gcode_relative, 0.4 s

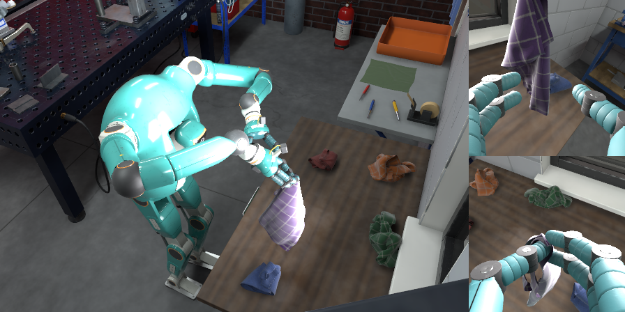R 579 -119 1158, 62 34 -70, 48 -88 0, 0, tips 0 -5 142, 12 6 145, -12 6 144. L 439 -6 1082, 55 -75 -37, -75 -64 16, 55, tips 0 37 146, 12 -35 147, -12 -35 147. Base. Camera 806 -933 2078, -33 63 -70, 91 42 -4

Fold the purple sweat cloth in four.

T1 G91 G1 X7.9 Y-1.1 Z0.2 A0.0 B-0.2 C-13.2 S0.0
T2 G91 G1 X11.5 Y1.6 Z1.8 A0.0 B0.0 C0.7 S55.4
